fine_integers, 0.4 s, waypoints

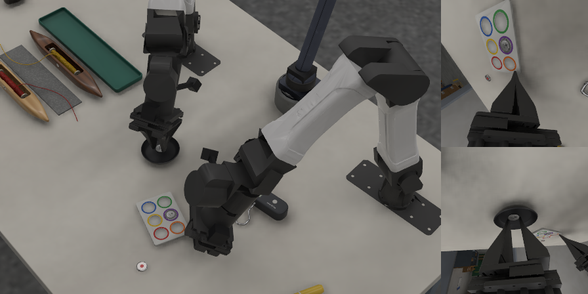R 305 -109 19, 43 16 -89, -36 93 0, 19. L 407 76 17, 42 -29 -86, -60 63 -50, 0. Camera 931 627 1145, -48 -44 -76, -69 72 2
30462,-10862,1911,-4903,26250,1178,1889,40663,7616,1721,-10705,25621,-6397,0

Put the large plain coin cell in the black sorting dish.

30424,-10896,1865,-4903,26250,1178,3389,40537,7676,1815,-10734,25677,-6331,44
